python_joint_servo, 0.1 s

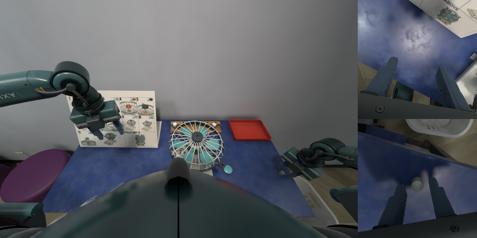R joints 50 90 -89 105 -101 52 -100, 291 -480 828, -1 0 -100, -88 -48 1, 34. L joints 99 64 -97 127 -86 88 -98, 354 240 1040, -1 0 -100, 32 -95 -1, 57. Torso joints 462. Base. Head 0 48. Camera 108 0 1388, 67 0 -74, 0 -100 0
right.servo_j([0.869, 1.571, -1.560, 1.832, -1.771, 0.915, -1.741])
right.gripper.move(0.034)
left.servo_j([1.720, 1.113, -1.700, 2.223, -1.508, 1.544, -1.706])
left.gripper.move(0.057)
torso.move(0.462)
base.move(0.000, 0.000, 0.000)
head.move(-0.002, 0.839)

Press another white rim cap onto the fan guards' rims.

right.servo_j([0.849, 1.541, -1.572, 1.801, -1.789, 0.884, -1.729])
